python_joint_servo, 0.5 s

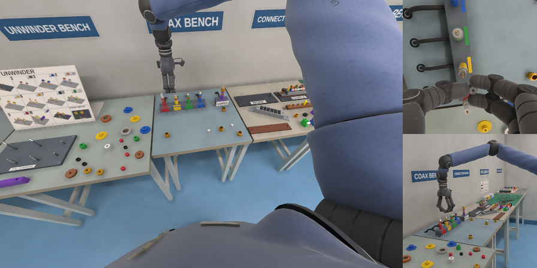R joints 118 11 -118 84 -71 32 -9, 827 23 144, -7 1 -100, -98 17 7, 0, tips 0 -12 158, 15 9 160, -15 8 160. Torso joints 554. Base. Camera 133 -17 565, 63 -12 -77, -18 -98 0
arm.servo_j([2.053, 0.192, -2.065, 1.475, -1.239, 0.567, -0.153])
arm.gripper.move(0.000)
arm.move_thumb(0.000, -0.012, 0.158)
arm.move_index(0.015, 0.009, 0.160)
arm.move_middle(-0.015, 0.008, 0.160)
torso.move(0.554)
base.move(0.000, 0.000, 0.000)

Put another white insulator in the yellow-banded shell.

arm.servo_j([2.049, 0.191, -2.073, 1.459, -1.239, 0.570, -0.168])
arm.move_thumb(0.000, -0.010, 0.158)
arm.move_index(0.015, 0.007, 0.159)
arm.move_middle(-0.015, 0.006, 0.159)
